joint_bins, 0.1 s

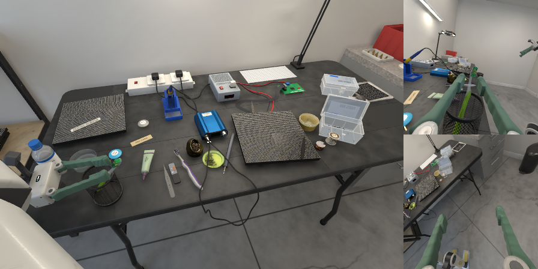R joints 100 120 -48 141 -48 14 -55, 433 -474 286, 64 25 -73, 16 -97 -19, 124. L joints -21 31 42 120 -37 48 -147, 352 415 129, 73 -68 9, -68 -73 0, 30. Torso joints 310. Camera 225 43 553, 60 37 -71, 53 -85 0

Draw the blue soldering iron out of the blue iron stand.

129 128 124 125 131 131 127 173 125 127 132 131 128 126 133 62 128
